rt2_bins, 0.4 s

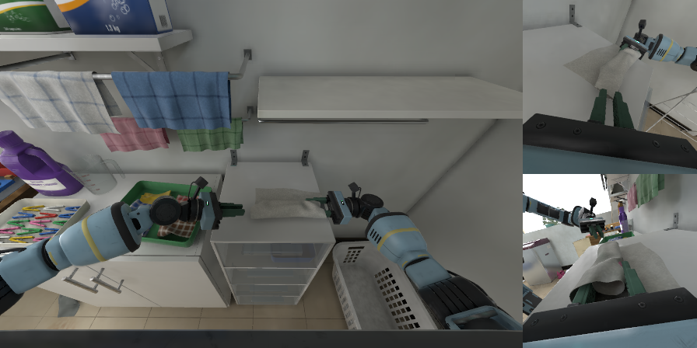R 520 -170 897, 0 100 1, 100 0 0, 41. L 482 70 933, 30 -86 -42, -92 -37 12, 13. Base. Head 0 43. Camera 152 0 1397, 73 0 -68, 0 -100 0

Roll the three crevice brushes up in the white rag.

0 128 128 128 128 128 128 126 128 128 128 128 128 128 226 128 128 128 128 128
